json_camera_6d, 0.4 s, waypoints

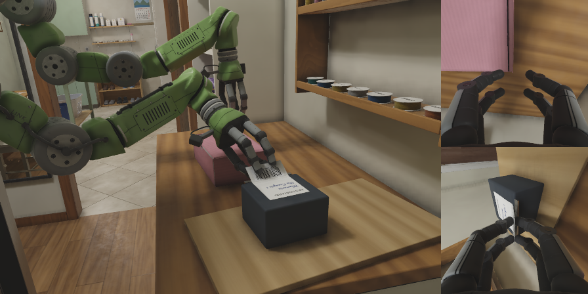R 84 37 646, 59 69 -42, -14 60 79, 0, tips 19 -8 147, 18 7 147, -18 7 147, -18 -7 147. L 42 -117 1010, 13 93 34, -29 -29 91, 35, tips 19 26 146, 18 -26 146, -18 -25 146, -18 25 146. Base. Camera 1193, -6 -94 -32
{"right": {"position": [0.084, 0.037, 0.646], "rotation": [-0.793, 0.412, -0.448, -0.136, 0.597, 0.791], "gripper": 0.000, "thumb": [0.019, -0.008, 0.147], "index": [0.018, 0.007, 0.147], "middle": [-0.018, 0.007, 0.147], "ring": [-0.018, -0.007, 0.147]}, "left": {"position": [0.042, -0.117, 1.010], "rotation": [-0.948, 0.215, -0.236, -0.293, -0.289, 0.912], "gripper": 0.035, "thumb": [0.019, 0.026, 0.146], "index": [0.018, -0.026, 0.146], "middle": [-0.018, -0.025, 0.146], "ring": [-0.018, 0.025, 0.146]}, "base": [0.000, 0.000, 0.000]}

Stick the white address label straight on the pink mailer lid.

{"right": {"position": [0.083, 0.013, 0.634], "rotation": [-0.793, 0.413, -0.448, -0.136, 0.597, 0.791], "gripper": 0.000, "thumb": [0.019, 0.007, 0.141], "index": [0.018, -0.012, 0.138], "middle": [-0.018, -0.008, 0.139], "ring": [-0.018, 0.008, 0.138]}, "left": {"position": [0.042, -0.117, 1.009], "rotation": [-0.948, 0.215, -0.236, -0.293, -0.289, 0.912], "gripper": 0.035, "thumb": [0.019, 0.026, 0.146], "index": [0.018, -0.025, 0.147], "middle": [-0.018, -0.026, 0.146], "ring": [-0.018, 0.025, 0.146]}, "base": [0.000, 0.000, 0.000]}
